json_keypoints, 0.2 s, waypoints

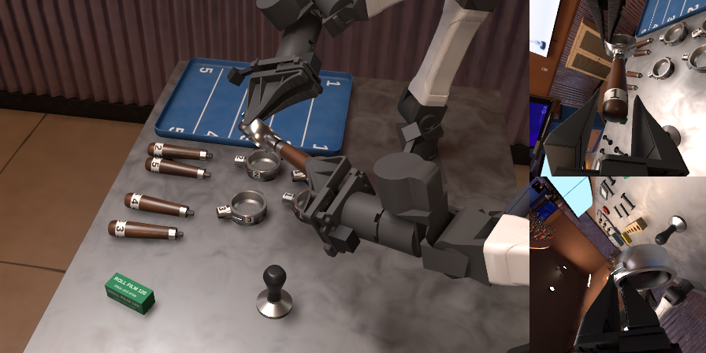R 409 -100 234, 31 88 -36, -52 -17 -84, 8. L 312 28 235, 69 -66 -29, -43 -6 -90, 48. Camera 404 690 819, -2 -75 -66, -100 2 0
{"right": {"points": [372.3, -205.6, 277.9, 416.6, -97.9, 245.8, 402.1, -102.5, 222.4]}, "left": {"points": [228.7, 107.1, 269.6, 297.4, 26.2, 204.1, 326.7, 30.1, 265.2]}}

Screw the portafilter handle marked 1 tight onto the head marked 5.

{"right": {"points": [372.2, -205.6, 277.6, 414.3, -98.5, 242.2, 403.9, -101.8, 225.4]}, "left": {"points": [229.6, 106.8, 272.9, 302.9, 26.1, 219.1, 321.7, 30.1, 253.0]}}
